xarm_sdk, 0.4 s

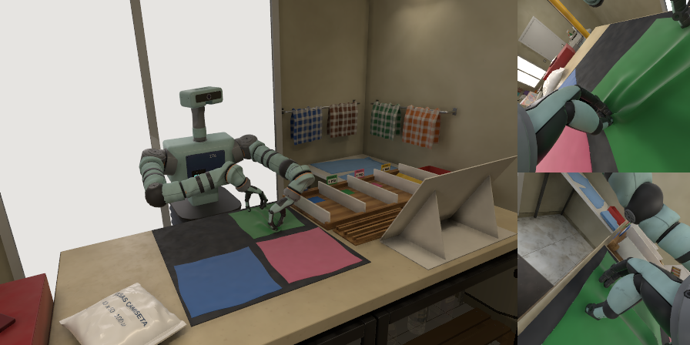R 412 103 8, 1 2 -100, 0 100 2, 42, tips 13 10 104, 18 64 105, 3 64 105. L 607 100 7, 0 -1 -100, 0 100 -1, 0, tips 14 -37 102, 18 -48 104, 3 -50 104. Base. Camera 1625 -439 589, -86 40 -31, 43 90 -5
right.set_servo_cartesian([411.7, 103.0, 7.6, 179.0, 0.4, -179.9])
right.set_gripper_position(438)
right.move_thumb(13.0, 10.0, 103.8)
right.move_index(17.7, 64.2, 105.0)
right.move_middle(3.5, 64.1, 105.2)
left.set_servo_cartesian([606.7, 99.6, 6.8, -179.2, 0.2, 179.8])
left.set_gripper_position(0)
left.move_thumb(13.7, -37.0, 102.0)
left.move_index(17.5, -47.9, 104.4)
left.move_middle(3.4, -50.3, 103.7)
base.move(0.0, 0.0, 0.0)

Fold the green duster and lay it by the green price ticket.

right.set_servo_cartesian([412.4, 101.8, 5.7, 178.9, 0.4, -179.9])
right.set_gripper_position(275)
right.move_thumb(13.9, 23.2, 102.9)
right.move_index(17.7, 56.3, 104.0)
right.move_middle(3.5, 59.3, 104.2)
left.set_servo_cartesian([607.3, 99.6, 5.1, -179.3, 0.1, 179.8])
left.move_thumb(13.8, -44.9, 98.7)
left.move_index(17.0, -39.9, 101.5)
left.move_middle(3.5, -48.7, 103.1)
